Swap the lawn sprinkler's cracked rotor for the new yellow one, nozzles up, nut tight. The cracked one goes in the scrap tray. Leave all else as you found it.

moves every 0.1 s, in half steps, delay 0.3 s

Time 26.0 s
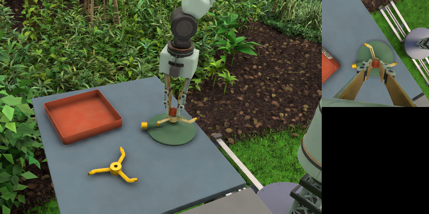C536 R524678498501600500596499471027e584492498

R500492500500466500500
R500492500500432500500
R500492500500416500500
R500492500500416502500
R502492500500416500500
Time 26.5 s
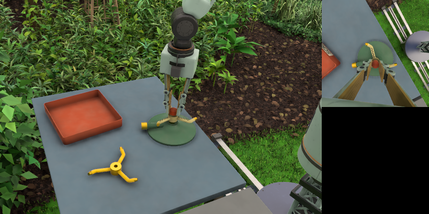C536 R524678498500600500597500475027e584492498

R500492500500418500500
R500492500500416500500
R500492500498416500500
R502492500498416500500
R500492500500416500500
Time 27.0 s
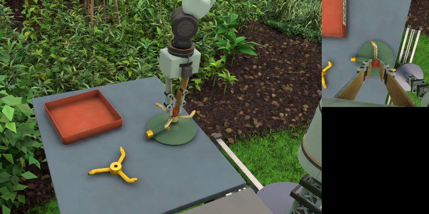C536 R524678498500600500587500549027e584492498

R500492500500426502500
R500492500500456500500
hold
hold
hold
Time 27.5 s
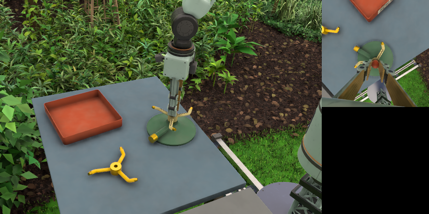C536 R524678497500600500524500597027e584492498

R500492500500500500512
hold
hold
hold
hold
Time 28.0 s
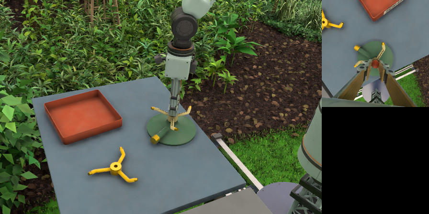C536 R524678498500600500517500598027e584492498

hold
R502502500500510500500
R502500500500542500500
R500500500500570500500
R500500500500582500500
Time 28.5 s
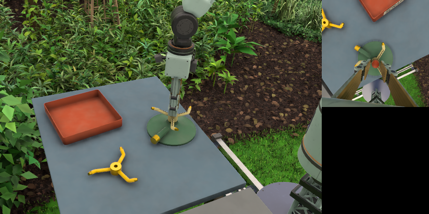C536 R524677498500600500518500598039e585492498

R500502500500584500500
R500502500500584500500
R500502500500584502500
R500500500500584502500
R500500500500584500500
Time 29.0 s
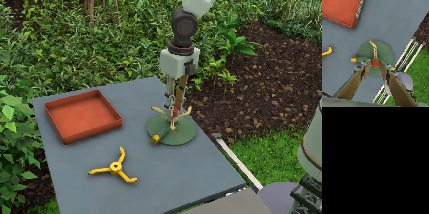C536 R524677498500600500574500567039e585492498

R500500500500584498500
R500502500500584500500
R500500500500584500500
R500500500500584500500
R500502500500584500500
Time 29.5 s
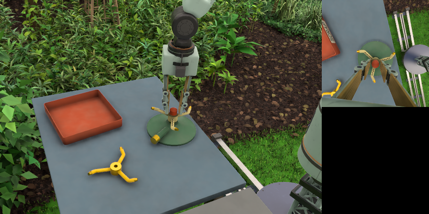C536 R524678498500600500600500496039e585492498

R500502500500584500500
R500500500500584500500
R500500500500584500500
R500500500500584500500
R500502500500584500500
